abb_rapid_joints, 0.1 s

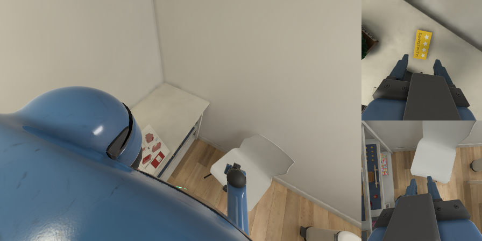R joints -29 -13 118 -18 -78 19, 437 -91 159, 54 -5 -84, 13 -98 14, 30. L joints 95 40 41 -2 -76 16, 20 804 99, -4 9 -100, 94 35 0, 68. Torso joints 845. Base. Camera 89 46 912, 48 36 -80, 60 -80 0
T_ROB_R: MoveAbsJ [-29.4,-12.6,118.3,-18.0,-78.4,18.9], vmax, fine, tool0;
T_ROB_R: g_MoveTo 29.5;
T_ROB_L: MoveAbsJ [95.2,40.1,41.4,-1.7,-76.1,15.6], vmax, fine, tool0;
T_ROB_L: g_MoveTo 68.0;
Set_torso [845.0];
Set_base [0.0,0.0,0.0];

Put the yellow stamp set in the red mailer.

T_ROB_R: MoveAbsJ [-29.4,-12.6,118.3,-18.1,-78.4,18.9], vmax, fine, tool0;
T_ROB_L: MoveAbsJ [95.1,41.0,35.7,-2.0,-70.1,16.0], vmax, fine, tool0;
Set_base [0.1,-0.1,0.0];
